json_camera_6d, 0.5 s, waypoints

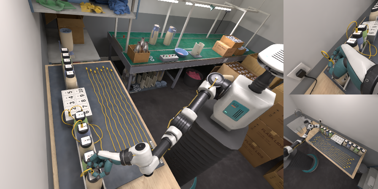R -204 318 572, -65 74 -17, -74 -57 35, 0, tips 18 36 106, 19 56 108, 6 43 64, -10 41 57, -21 40 52. Base. Camera 870, 21 -70 -68
{"arm": {"position": [-0.204, 0.318, 0.572], "rotation": [-0.167, -0.354, -0.920, -0.740, -0.572, 0.354], "gripper": 0.000, "thumb": [0.018, 0.036, 0.106], "index": [0.019, 0.056, 0.108], "middle": [0.006, 0.043, 0.064], "ring": [-0.010, 0.041, 0.057], "little": [-0.021, 0.040, 0.052]}, "base": [0.000, 0.000, 0.000]}

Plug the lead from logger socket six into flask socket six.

{"arm": {"position": [-0.204, 0.324, 0.578], "rotation": [-0.110, -0.328, -0.938, -0.722, -0.623, 0.302], "gripper": 0.000, "thumb": [0.020, 0.052, 0.096], "index": [0.023, 0.040, 0.097], "middle": [0.006, 0.045, 0.063], "ring": [-0.010, 0.043, 0.056], "little": [-0.021, 0.042, 0.051]}, "base": [0.000, 0.000, 0.000]}
